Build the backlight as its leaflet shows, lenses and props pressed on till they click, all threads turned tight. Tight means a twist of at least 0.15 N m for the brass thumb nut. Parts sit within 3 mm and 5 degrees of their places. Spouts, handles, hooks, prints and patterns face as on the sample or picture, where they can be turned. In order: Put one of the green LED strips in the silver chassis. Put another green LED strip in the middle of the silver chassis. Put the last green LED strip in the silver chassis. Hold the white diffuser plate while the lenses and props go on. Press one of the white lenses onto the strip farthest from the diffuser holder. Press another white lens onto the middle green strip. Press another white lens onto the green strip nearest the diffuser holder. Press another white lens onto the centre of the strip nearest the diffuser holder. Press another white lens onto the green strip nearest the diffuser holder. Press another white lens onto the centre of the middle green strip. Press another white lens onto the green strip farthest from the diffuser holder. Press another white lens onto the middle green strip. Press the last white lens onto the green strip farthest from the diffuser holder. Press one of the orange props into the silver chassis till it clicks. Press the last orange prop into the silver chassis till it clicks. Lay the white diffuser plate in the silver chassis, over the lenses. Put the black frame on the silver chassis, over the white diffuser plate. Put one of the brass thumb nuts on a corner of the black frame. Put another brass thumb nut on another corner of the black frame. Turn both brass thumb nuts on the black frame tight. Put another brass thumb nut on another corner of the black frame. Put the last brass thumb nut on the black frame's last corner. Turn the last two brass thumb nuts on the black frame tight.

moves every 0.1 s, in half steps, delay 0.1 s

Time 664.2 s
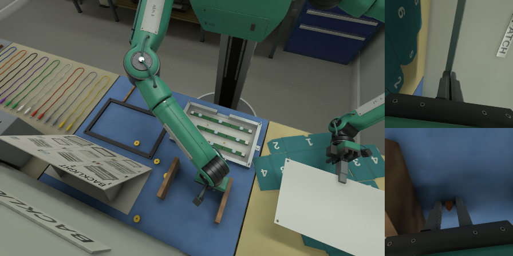C560 R513698291500600500408500539027e462604359 L619664285463499407501400501001e683585353

hold
hold
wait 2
R499474504
R501452509
R508448526
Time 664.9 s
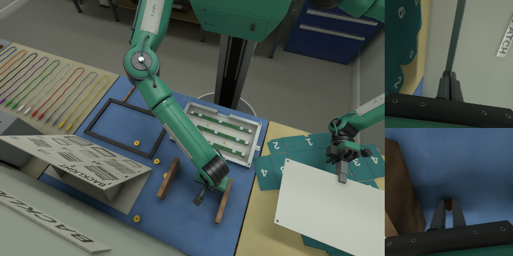C560 R513697291500600500408500539013e461603359 L619664285463499407501400501001e683585353

R519462552
R529474585
R538482609
R542486623
R545486626
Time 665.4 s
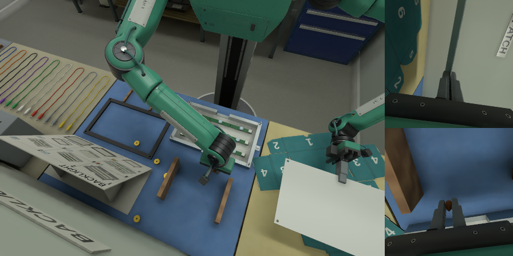C560 R519688307500600499408500539013e451596360 L619664285463499407501400501001e683585353

R545486626501498498500
R541492619
R529514585
R517532550
R507528523
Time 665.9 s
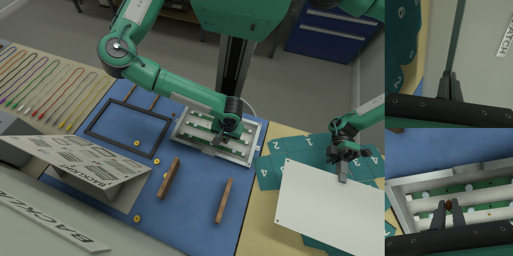C560 R530686336500600499408501538013e447595361 L619664286463499407501400501001e683585353

hold
hold
R499498502
R499500502
R502514501500502500500
R504528499
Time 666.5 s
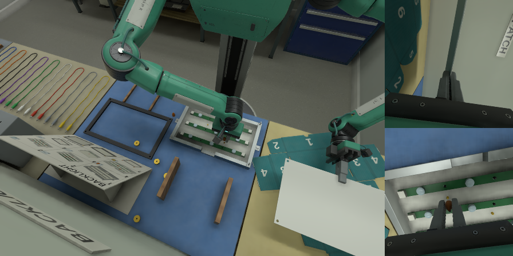C560 R531690339500600499408501538013e448598361 L619664285463499407501400501001e683585353

R503528499
R500520500500500500500
R499516502
R499512504
R499510502
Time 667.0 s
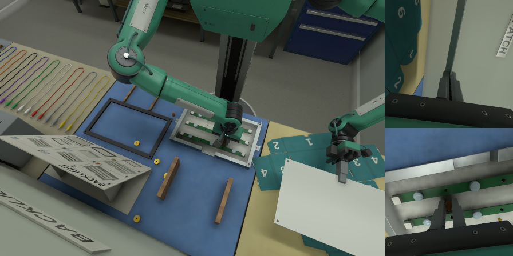C560 R531697338500600500408500539013e450602362 L619664285463499407501400501001e683585353

R499514502
R499518502
R499522502
R499524502
R499518502
